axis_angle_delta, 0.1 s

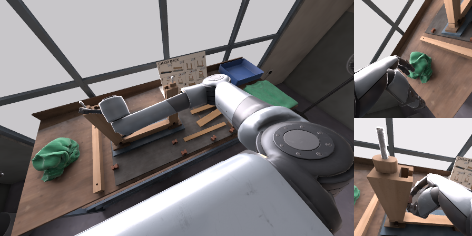R 534 121 269, 4 42 -91, 96 -28 -8, 6, tips 16 32 123, 25 63 124, 6 45 63, -14 43 56. L 410 557 283, -14 18 -97, -94 28 19, 80, tips 17 1 123, 28 -94 125, 6 -95 125, -17 -95 121. Base. Head -24 55. Camera 116 -29 742, 52 -23 -82, -41 -91 0

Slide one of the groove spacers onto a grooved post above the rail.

right position: 0.0 0.0 -3.8; rotation: 0.30 -0.95 0.01 0.7; gripper: 0.0; thumb: 0.4 1.7 -0.6; index: -0.1 -1.7 -0.6; middle: 0.0 0.0 0.0; ring: 0.0 0.0 0.0
left position: 0.0 0.0 0.0; gripper: 8.0; thumb: 0.0 0.0 0.0; index: 0.0 0.0 0.0; middle: 0.0 0.0 0.0; ring: 0.0 0.0 0.0
